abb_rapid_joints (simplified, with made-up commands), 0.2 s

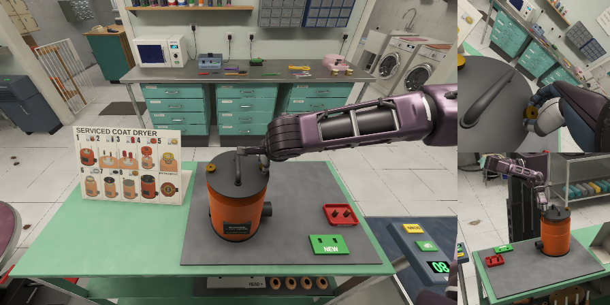R joints 122 43 -124 125 64 -69 98, 482 -136 284, 0 0 -100, 98 -17 0, 19, tips 13 23 104, 21 54 105, 5 55 105, -9 36 47, -18 35 43. Torso joints 744. Base. Camera 135 -10 653, 75 -6 -66, -8 -100 0
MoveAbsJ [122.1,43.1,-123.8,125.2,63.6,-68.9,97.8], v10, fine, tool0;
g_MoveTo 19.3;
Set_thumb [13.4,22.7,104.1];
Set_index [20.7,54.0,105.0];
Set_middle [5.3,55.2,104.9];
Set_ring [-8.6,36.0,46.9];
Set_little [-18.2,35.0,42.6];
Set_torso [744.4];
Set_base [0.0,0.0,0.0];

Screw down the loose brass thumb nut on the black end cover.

MoveAbsJ [126.8,27.8,-130.7,118.8,78.1,-78.2,127.4], v400, fine, tool0;
g_MoveTo 4.3;
Set_thumb [16.4,43.7,97.1];
Set_index [18.7,44.0,102.0];
Set_middle [4.4,43.2,99.9];
Set_ring [-9.0,35.6,47.3];
Set_little [-17.6,34.2,43.1];
Set_base [-0.1,0.0,0.0];
